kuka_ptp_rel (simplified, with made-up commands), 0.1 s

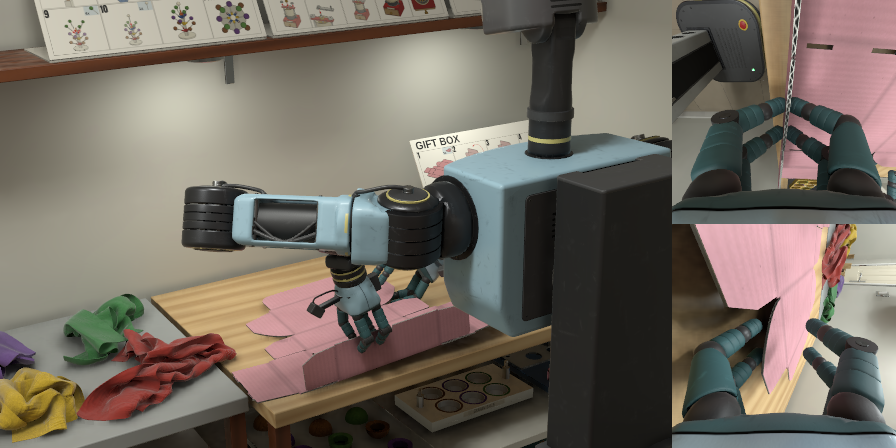R joints 63 31 -89 54 -28 47 83, 601 -74 44, 20 86 -47, 11 45 88, 45, tips 18 -30 131, 19 30 131, -19 30 131, -19 -30 131. L joints 95 53 -117 125 -95 56 69, 362 119 66, -2 -25 -97, 100 -3 -1, 0, tips 19 9 124, 19 -4 124, -19 -6 126, -19 7 126. Torso joints 739. Base. Camera -972 952 827, 82 -47 -32, -51 -86 -3

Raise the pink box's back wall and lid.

R: PTP_REL {A1 0.01, A2 -0.36, A3 0.00, A4 -0.19, A5 -0.06, A6 -0.14, A7 0.12}
R: GRIP(44.7)
L: PTP_REL {A1 0.85, A2 -3.34, A3 -0.45, A4 -0.87, A5 -0.16, A6 2.06, A7 2.33}
